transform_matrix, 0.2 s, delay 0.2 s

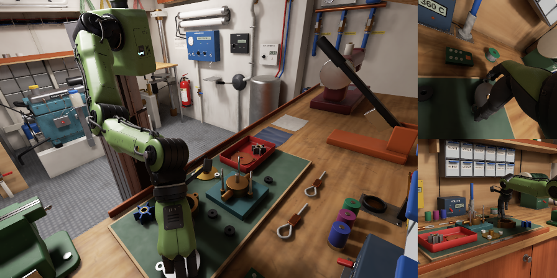R 603 -514 933, -2 -2 -100, 59 -81 0, 95, tips 14 -8 124, 24 102 125, 7 102 126, -10 40 66. Camera 772 -700 1347, -41 77 -48, 90 44 -6
matrix: 0.808 0.589 -0.024 0.603 0.589 -0.808 -0.018 -0.514 -0.031 0.001 -1.000 0.933; gripper: 0.095; thumb: 0.014 -0.008 0.124; index: 0.024 0.102 0.125; middle: 0.007 0.102 0.126; ring: -0.010 0.040 0.066

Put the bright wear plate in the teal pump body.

matrix: 0.807 0.590 0.018 0.626 0.590 -0.807 0.010 -0.510 0.021 0.002 -1.000 0.934; gripper: 0.094; thumb: 0.015 -0.008 0.124
